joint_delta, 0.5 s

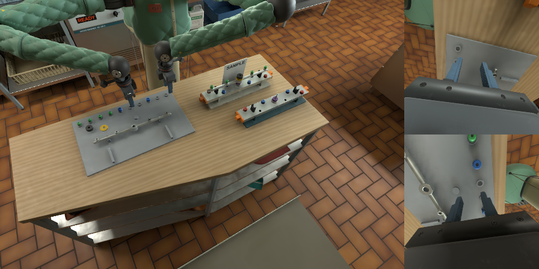R joints 102 66 -112 134 85 -78 -31, 551 -287 84, 0 1 -100, -99 -15 0, 41. L joints 104 19 -108 122 94 -72 19, 540 -94 109, 0 0 -100, 99 15 0, 42. Torso joints 630. Base. Camera 1357 -246 938, -50 22 -84, 33 94 5

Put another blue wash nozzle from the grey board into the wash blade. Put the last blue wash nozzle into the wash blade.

R509583479507484492427500 L473383501438486516561500 T498 B500500500
